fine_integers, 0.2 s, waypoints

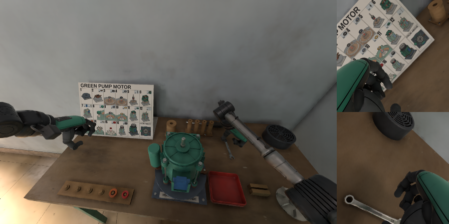R 549 -255 48, -3 7 -100, -4 -100 -7, 28, tips 18 19 114, 16 78 113, 6 45 83, -10 39 70, -21 39 61. L 388 349 195, 0 0 -100, -98 21 0, 15, tips 17 -26 106, 18 -68 108, 6 -44 74, -10 -40 66, -21 -39 59. Base. Camera 135 10 565, 77 9 -64, 11 -99 -1
54894,-25536,4802,-30667,629,514,2772,1760,1895,11382,1616,7822,11270,577,4512,8311,-982,3945,7022,-2096,3886,6093,38792,34943,19496,-19699,24467,-62,1470,1731,-2599,10634,1755,-6788,10801,645,-4351,7395,-971,-4038,6632,-2086,-3949,5934,0,0,0

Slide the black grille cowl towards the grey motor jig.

54892,-25534,4791,-30667,627,516,9600,1509,-3066,11182,1972,12567,10873,369,11747,11222,-1485,10181,11217,-2640,7862,10109,38790,34940,19497,-19699,24466,-61,1482,1729,-2564,10710,1756,-6794,10797,609,-4351,7382,-973,-4030,6591,-2062,-3951,5947,3,-18,-1
